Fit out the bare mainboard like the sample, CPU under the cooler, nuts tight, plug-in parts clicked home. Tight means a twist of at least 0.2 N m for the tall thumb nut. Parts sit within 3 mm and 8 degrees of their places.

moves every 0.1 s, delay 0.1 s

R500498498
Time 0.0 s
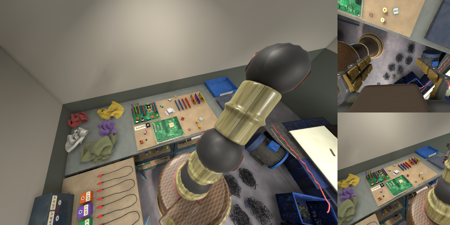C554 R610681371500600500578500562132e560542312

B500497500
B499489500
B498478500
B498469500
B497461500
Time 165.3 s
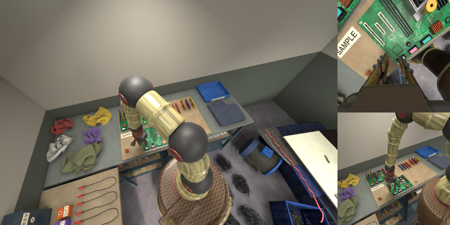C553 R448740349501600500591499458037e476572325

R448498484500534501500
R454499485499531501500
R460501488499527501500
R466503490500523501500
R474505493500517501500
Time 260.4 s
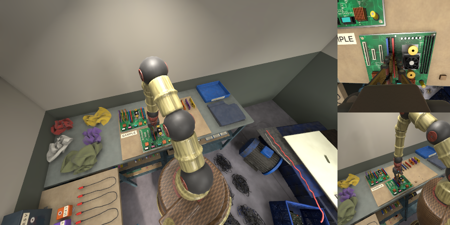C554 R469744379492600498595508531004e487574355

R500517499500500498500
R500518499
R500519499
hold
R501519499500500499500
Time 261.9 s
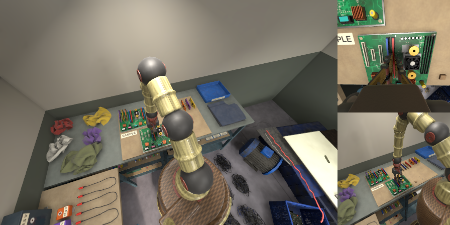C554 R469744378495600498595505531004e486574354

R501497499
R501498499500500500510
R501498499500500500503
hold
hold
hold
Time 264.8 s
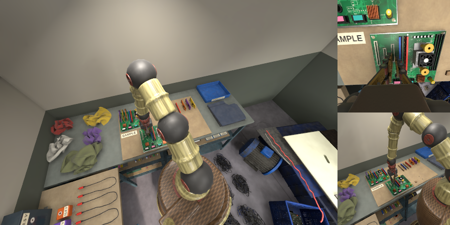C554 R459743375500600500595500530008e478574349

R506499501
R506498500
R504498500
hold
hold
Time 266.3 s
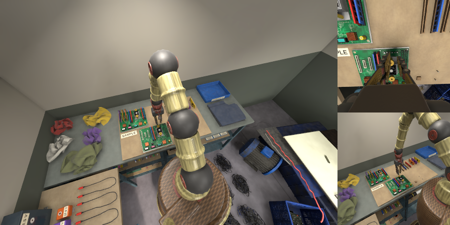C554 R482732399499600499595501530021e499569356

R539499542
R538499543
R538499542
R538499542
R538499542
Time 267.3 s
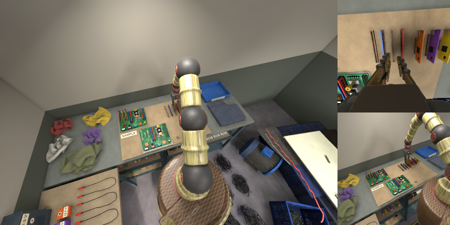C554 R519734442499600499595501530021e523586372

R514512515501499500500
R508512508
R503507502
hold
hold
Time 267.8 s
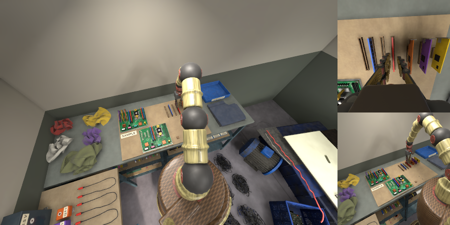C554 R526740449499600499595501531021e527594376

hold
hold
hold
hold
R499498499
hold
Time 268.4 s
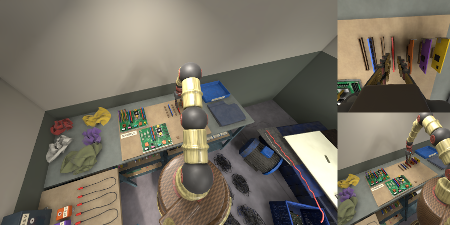C554 R526740449499600499595501531021e527594376

hold
hold
R500503498
R499509498501501500500
R499512497
R499511498
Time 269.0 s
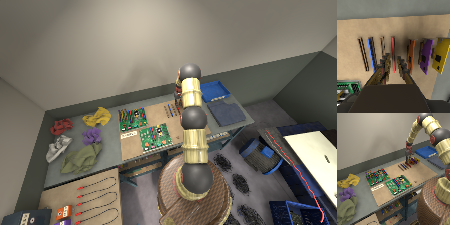C554 R525742449500600500595501530021e527596377

R500510498
R500508498
R500504498
hold
hold
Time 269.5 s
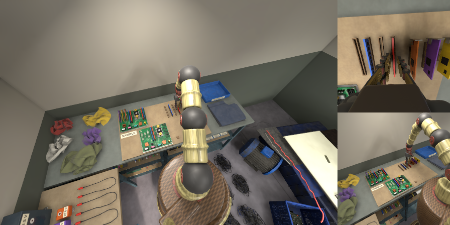C554 R525748449500600500595500530021e527599378

R500497499500500499479
hold
hold
hold
hold
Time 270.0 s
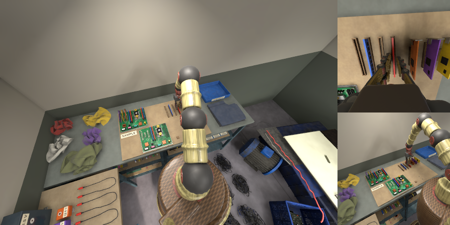C554 R525748449500600500595500530015e527600378

hold
hold
hold
hold
hold
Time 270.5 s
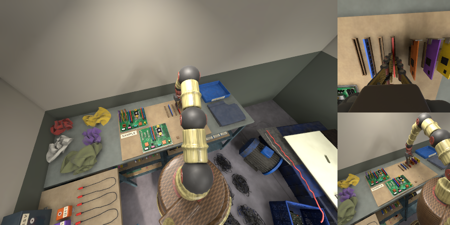C554 R525748449500600500595500530004e527600378

hold
hold
R500492498
R499485497
R495476490
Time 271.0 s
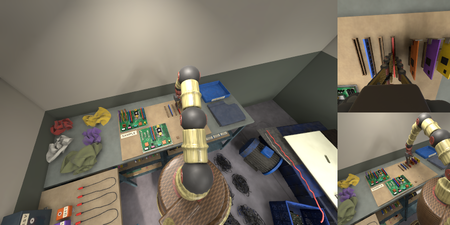C554 R525747449500600500595500530004e527599378

R490473479
R483476465
R477483453
R474491447
R474494446
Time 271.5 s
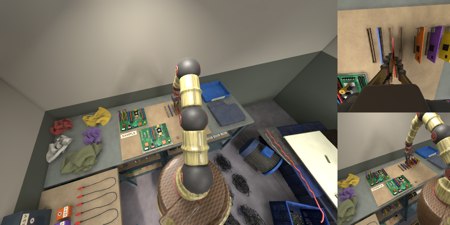C554 R519737436500600501595499530004e522584371

R474497446
R474497446
R474497446
R474497447
R477499452
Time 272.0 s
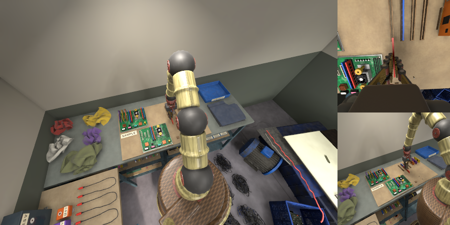C554 R505735409501600501595499530004e513572361

R480500459
R483503465
R486506470
R490510477
R493510487
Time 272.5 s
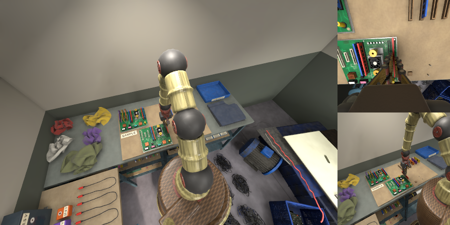C554 R495737389501600500595499530004e505568356

R497507493
Re497502510
hold
hold
Re498500509
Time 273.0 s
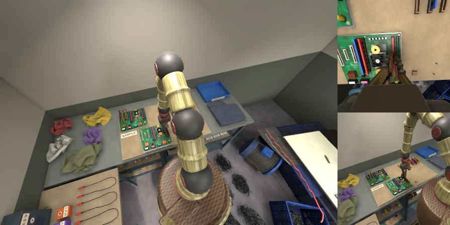C554 R494740385500600500595500530004e503571356

hold
hold
R500501500
R500504500500500501500
R500505500
R500505500
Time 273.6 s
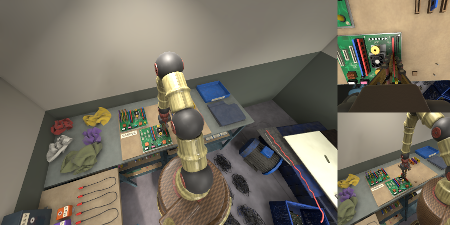C554 R494741386500600500595500530004e503572357

R500505499
R500507499
R500510499
R500515499
R500517499
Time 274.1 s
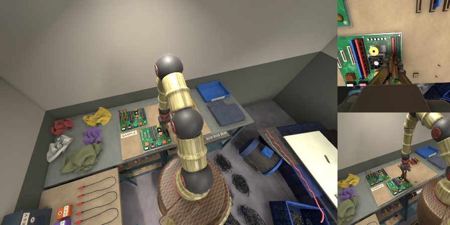C553 R493744387499600500595500530004e502574360

R500518499
R500519499
hold
hold
R500511499
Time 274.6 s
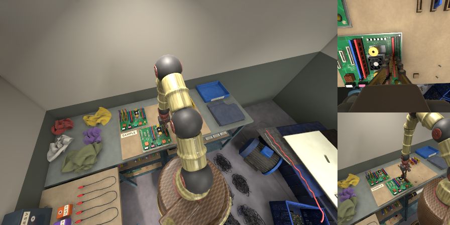C553 R492745389500600500595500530004e500576363

R500505499
R500500499
R500497499
hold
hold
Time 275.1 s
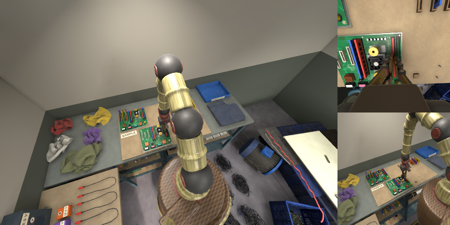C554 R493745386500600500595500530004e502574359

R500497499500500500510
R500497499500500500507
hold
hold
hold
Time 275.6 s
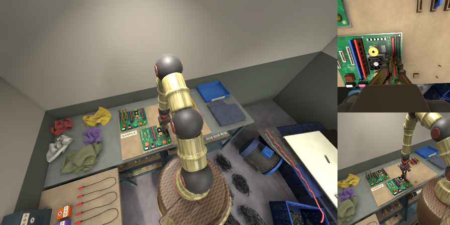C554 R493745386500600500595500530004e502574359

hold
R501497498
R501490499
R501482503500500500508
R504479518
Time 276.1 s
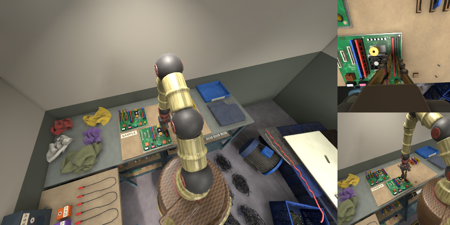C554 R494742386500600500595500530013e503571357

R508482534
R511488546
R512494551
R512497553
R512498552
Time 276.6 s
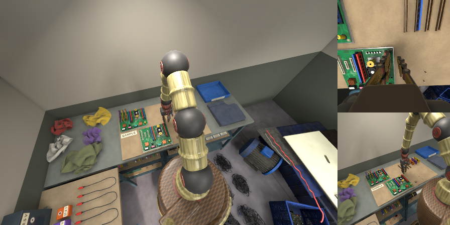C554 R497736404500600500595501530021e508572360

R512498550
R512498548501499500500
R510499543
R509501537
R507502531
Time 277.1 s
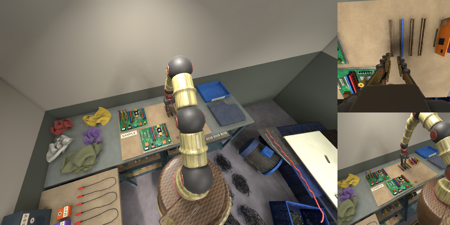C554 R503736429499600499595501531021e514582368

R506504527
R504506520
R503507513
R502504505
hold
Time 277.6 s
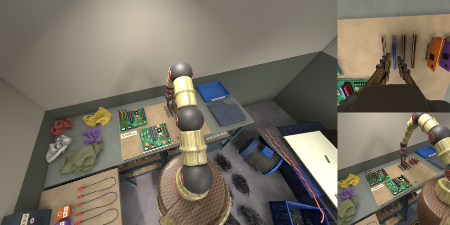C554 R506739442499600499595501531021e516591373

hold
hold
R499504499
R499510499
R499513498
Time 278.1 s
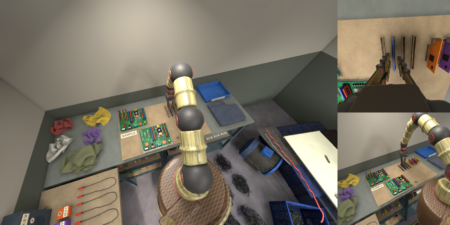C554 R507740443499600500595500531021e516592374

R499511498
R500509499
R500508498
hold
R500500498
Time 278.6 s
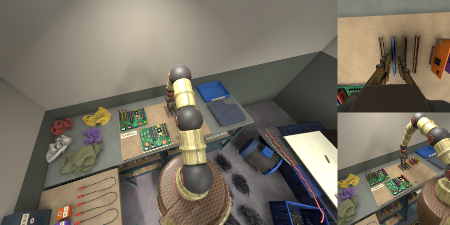C554 R506748443500600500595501531021e516597376

hold
R500498498500500499479
hold
hold
R500498499
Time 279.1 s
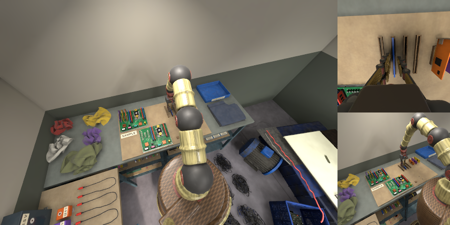C554 R506748443500600500595500531021e515597376

hold
hold
hold
hold
hold
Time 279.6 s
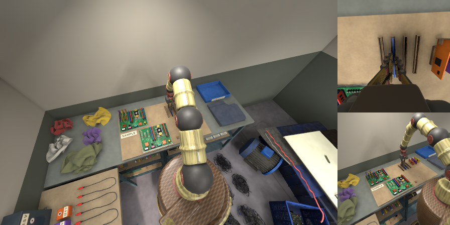C554 R506748443500600500595500531005e515597376

hold
hold
hold
hold
hold
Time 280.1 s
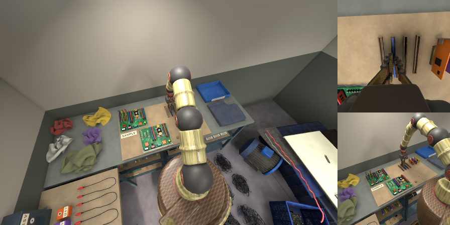C554 R506748443500600500595500531004e515597376

R500492498
R499485497
R498479489500501501500
R497479478500500502500
R495482463499500503500
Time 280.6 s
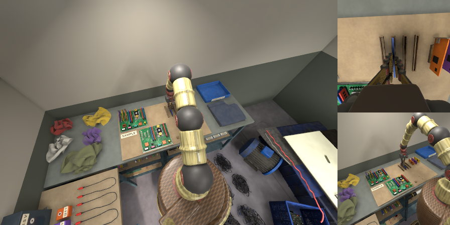C554 R506743441500600500595500530004e515593374

R493487451498500503500
R492492445498500503500
R492494443498500504500
R492496444498500504500
R493496446498500504500
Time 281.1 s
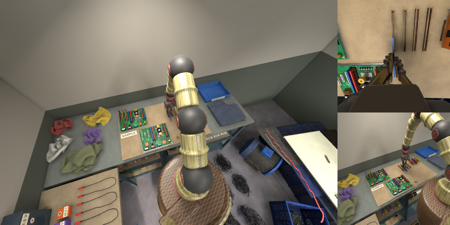C554 R503738418494600499595506530004e515578365

R494498451498500504500
R494499457
R494501463499500503500
R495502468
R497505475499500502500
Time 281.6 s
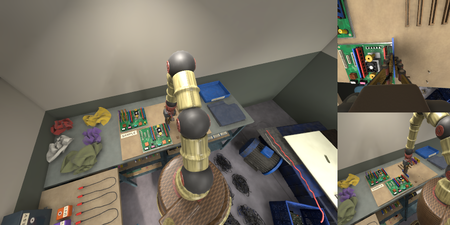C554 R499738395489599497595512530004e514571359

R498506483
R499505491
R500501497
hold
hold
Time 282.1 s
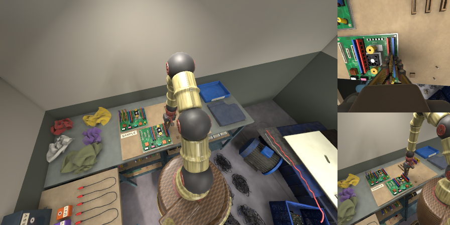C554 R498740388487599496594514530004e513572358

R500501498
R500504497499500501500
R500506497
R500505499
R500503499501500499500
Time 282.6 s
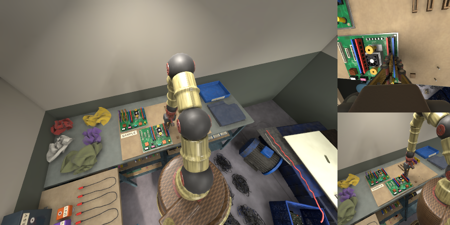C554 R498742387486599495594515530004e514574359

R499501498
R499501498501500498500
R499502498
R499502498501500498500
R499502498501500498500
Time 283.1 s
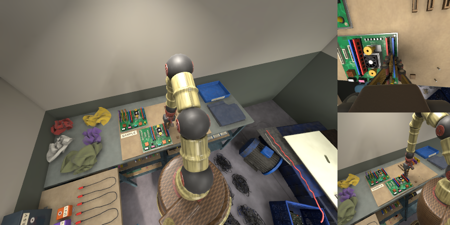C554 R498743388488599496595512530004e512575360

R498503498501500497500
R498505498
R499509498501500498500
R499513498
R499516498500500499500
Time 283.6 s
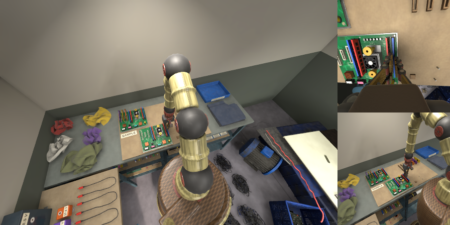C554 R497744388492600498595508530004e509575361

R500518498500500499500
R500519498
R500519498500500499500
hold
hold
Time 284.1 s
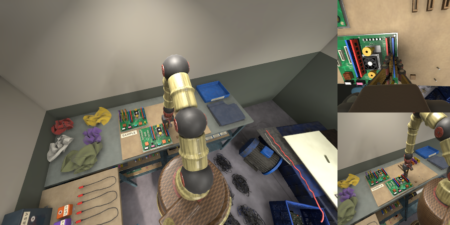C553 R497745390493600498595507530004e508576364

R500511498
R500504498
R500500498
R500497498
R500496498
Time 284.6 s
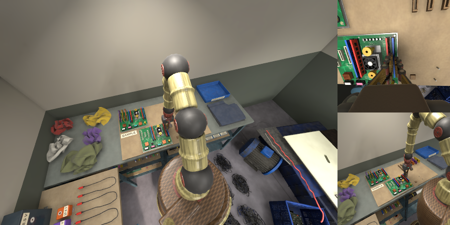C554 R497745388494600498595507530004e508575361

hold
hold
R501497498499500503500
R502498499498500506500
R503499499497500508500
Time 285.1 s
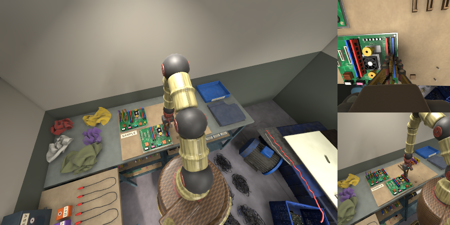C554 R498745387493600497595508530004e510575360

R503499499497500508510
R502499499499500504507
R501499498500500501500
hold
hold
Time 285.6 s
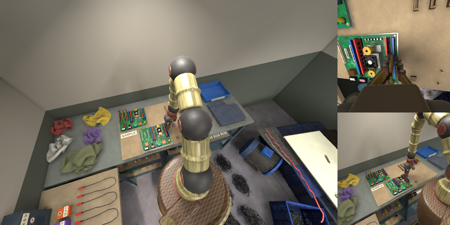C554 R498745387482598494594519530006e515577360

hold
hold
hold
R501492499
R501486499500500499522
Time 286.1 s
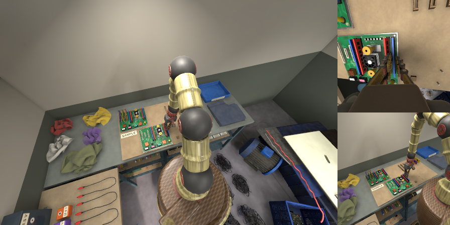C554 R499745387482598494594519530013e516577360

R498486498501500494500
R493491495503500490500
R489495496504500488500
R489497496504500489500
R493498497
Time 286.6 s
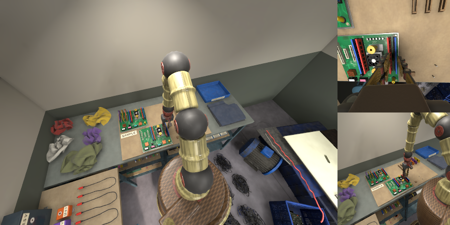C554 R496740387496600498595505530029e508571358

R499498498501500498500
hold
R502498499
hold
hold
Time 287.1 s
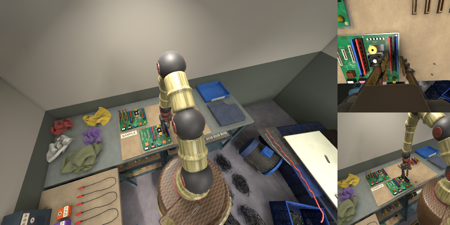C554 R495740386499600500595501530035e504570357

hold
hold
R500501499
R500505499
R500507499500500499500
